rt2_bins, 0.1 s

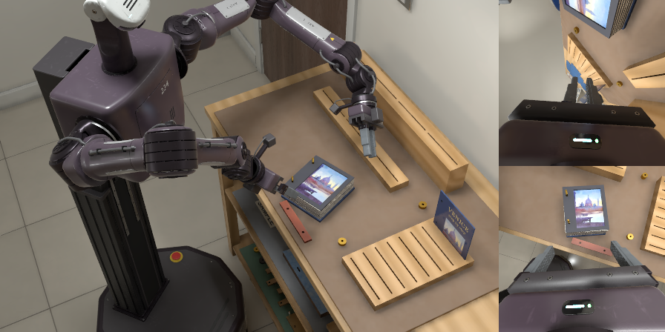R 384 102 153, 25 50 -83, 94 -32 9, 110. L 570 299 153, 41 -79 -46, 35 60 -71, 16. Base. Camera 874 -925 1498, -32 59 -74, 90 42 -6

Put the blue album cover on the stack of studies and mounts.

0 128 128 128 128 128 128 0 143 123 133 141 121 124 218 128 128 128
